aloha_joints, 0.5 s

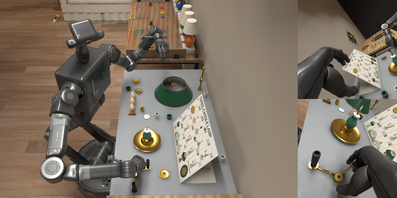R joints 48 66 -59 99 107 -65 -59, 387 -273 72, -13 2 -99, 16 99 0, 39, tips 15 8 125, 15 81 126, 6 44 74, -10 40 66, -21 39 59. L joints 8 43 50 113 116 -96 -36, 328 370 341, 35 -54 -76, -42 64 -65, 63, tips 15 -8 125, 24 -85 126, 6 -86 125, -10 -41 66, -21 -39 59. Torso joints 259. Base. Camera 681 -864 1197, -24 69 -69, 94 33 0
[0.143, 0.748, 0.865, 1.967, 2.027, -1.668, -0.633, 0.66, 0.015, -0.008, 0.125, 0.024, -0.085, 0.126, 0.006, -0.086, 0.125, -0.010, -0.041, 0.066, -0.021, -0.039, 0.059, 0.833, 1.144, -1.022, 1.726, 1.863, -1.143, -1.038, 0.41, 0.015, 0.008, 0.125, 0.015, 0.081, 0.126, 0.006, 0.044, 0.074, -0.010, 0.040, 0.066, -0.021, 0.039, 0.059, 0.259, 0.000, 0.000, 0.000]

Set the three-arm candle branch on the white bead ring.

[0.143, 0.747, 0.865, 1.967, 2.027, -1.668, -0.633, 0.65, 0.015, -0.008, 0.125, 0.024, -0.085, 0.126, 0.006, -0.086, 0.125, -0.010, -0.041, 0.065, -0.021, -0.039, 0.059, 0.768, 1.095, -1.040, 1.653, 1.836, -1.088, -1.109, 0.25, 0.014, 0.016, 0.125, 0.015, 0.074, 0.125, 0.006, 0.043, 0.074, -0.010, 0.041, 0.065, -0.021, 0.040, 0.059, 0.259, 0.000, 0.000, 0.000]
